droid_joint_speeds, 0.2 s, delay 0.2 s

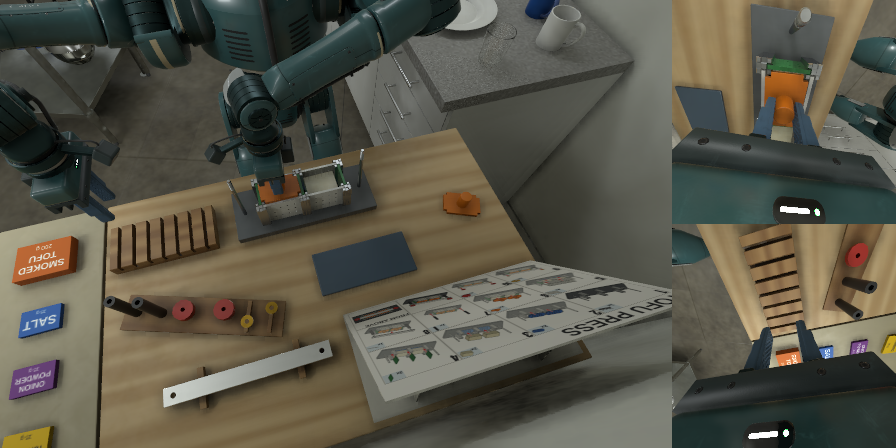R joints 136 66 -124 106 -72 94 -55, 411 -351 183, 1 -1 -100, 100 1 1, 34. L joints 114 3 -107 91 -65 75 -15, 397 -59 112, -1 1 -100, -99 11 1, 25. Torso joints 393. Base. Camera 794 -44 669, -44 12 -89, 28 96 -1

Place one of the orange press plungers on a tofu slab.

[0.00, 0.00, 0.00, 0.00, 0.00, 0.00, 0.00, 0.69, -0.03, -0.01, -0.02, 0.01, -0.03, -0.03, 0.01, 1.00, 0.000, 0.000, 0.000, 0.00]
